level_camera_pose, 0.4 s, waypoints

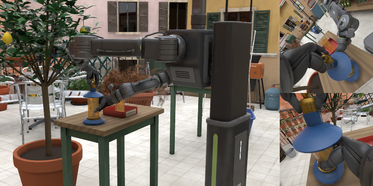R -240 377 1590, -68 63 -37, -47 -1 88, 51, tips 14 8 104, 18 71 105, 4 72 105, -10 69 102, -24 67 92. L -243 248 1591, -1 100 1, -65 0 -76, 17, tips 18 -23 104, 22 -55 106, 3 -52 104, -9 -36 47, -18 -35 42. Base. Camera 448, 0 18 98, 100 0 0
R440594647432563463453499588051t500500500i500500500m500500500r500500500l500500500 L439562648499600501435500424017t500500500i500500500m500500500r500500500l500500500 B500500500

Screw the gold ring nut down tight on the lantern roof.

R440594648432563463453500588036t495528494i498485498m500492499r500497500 L439562648500600501429501430003t491475490i496518494m501511495r500501500
